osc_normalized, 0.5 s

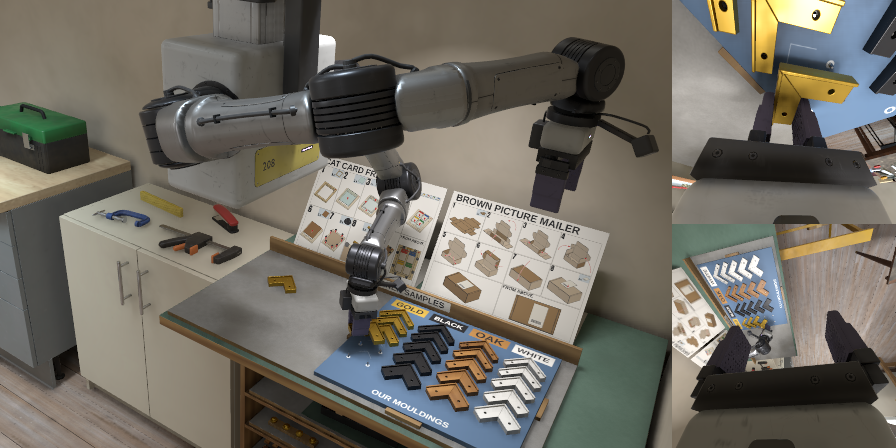R 584 -35 589, 0 0 -100, 0 -100 0, 94. L 189 164 72, -1 0 -100, 71 -70 -1, 25. Base. Camera 732 -906 902, -46 78 -43, 84 53 7

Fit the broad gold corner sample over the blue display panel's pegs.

[0.000, 0.000, 0.000, 0.000, 0.000, 0.000, -1.00, 0.067, 0.018, -0.043, 0.000, 0.000, 0.000, 1.00, 0.000, 0.000, 0.000]
